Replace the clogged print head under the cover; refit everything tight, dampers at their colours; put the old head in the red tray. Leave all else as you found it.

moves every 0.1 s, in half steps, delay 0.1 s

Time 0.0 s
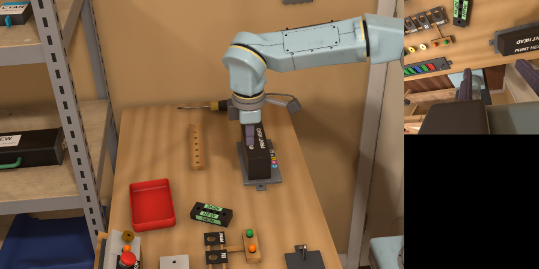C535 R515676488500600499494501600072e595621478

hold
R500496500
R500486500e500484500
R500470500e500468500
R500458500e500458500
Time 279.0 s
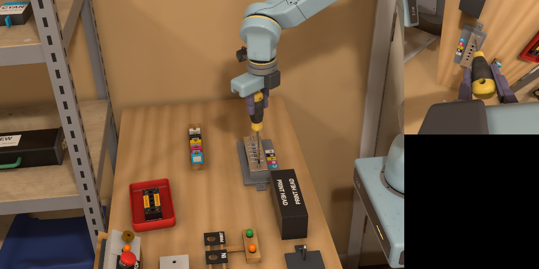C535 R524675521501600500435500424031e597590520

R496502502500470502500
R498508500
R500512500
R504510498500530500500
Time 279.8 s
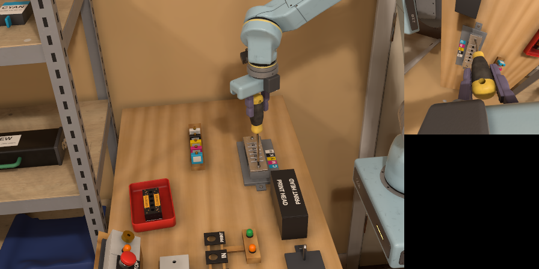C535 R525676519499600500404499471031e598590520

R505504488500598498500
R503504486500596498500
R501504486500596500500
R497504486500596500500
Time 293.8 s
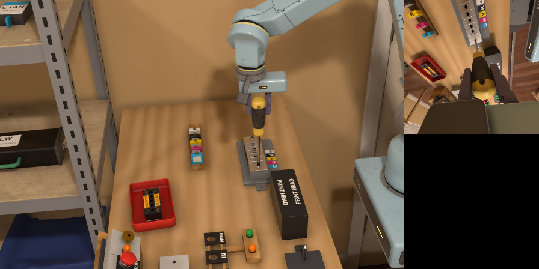C535 R518676518500600500597500478031e591592514

R501506510500578500500
R500506506500538500500
hold
R500506500500502502500
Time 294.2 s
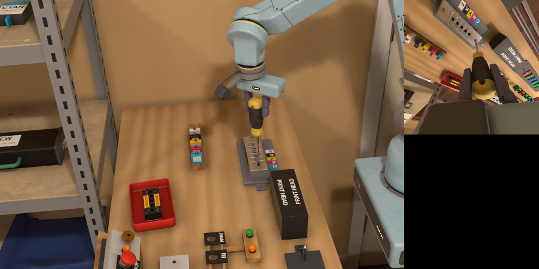C535 R518677519501600500584499446031e591592513

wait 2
R500500500
R500492500
R498488496500474500500
R498490492500432500500
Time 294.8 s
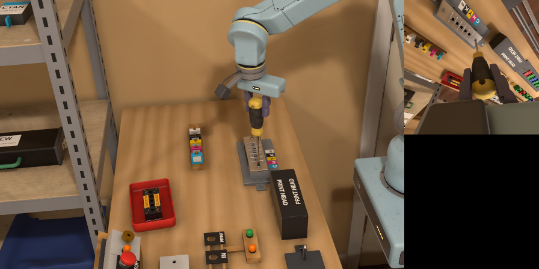C535 R518676519500600500585500447031e592592513

R497496488500404500500
R501500486500400500500
R503500486500398498500
R505500488500398498500
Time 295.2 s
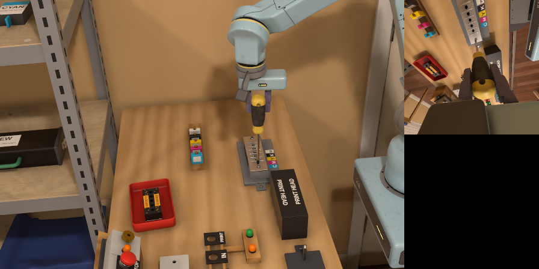C535 R518675516500600500599500514031e592591514

R507500488500396498500
R511500489500396500500
R511500491500396500500
R514500495500398498500
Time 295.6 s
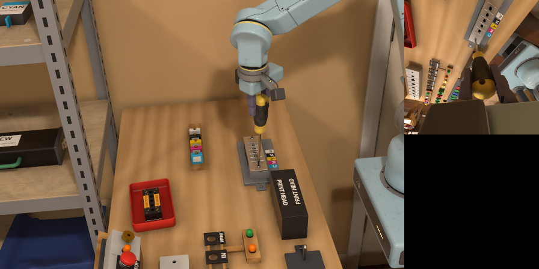C535 R520675514500600500560500580031e594591515

R514500497500398498500
R512498501500400500500
R512498503500398500500
R512500505500400500500
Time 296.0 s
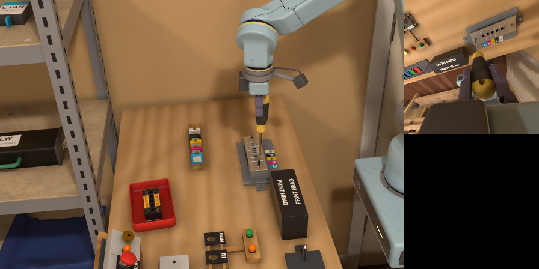C535 R523675514500600500488500599031e597590516

R512500507500402500500
R511500509500404500500
R507500512500404498500
R505500512500404498500
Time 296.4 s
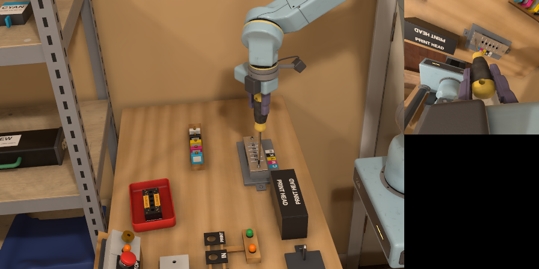C535 R525675515500600500425500566031e598590517

R505500512500408500500
R503500512500406500500
R499498512500406500500
R495498512498406500500
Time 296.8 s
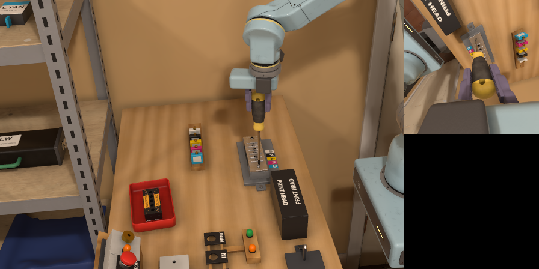C535 R526675518500600500400500501031e599590518

R495500512498406498500
R493500510500404498500
R491500509500404500500
R492500506500422500500
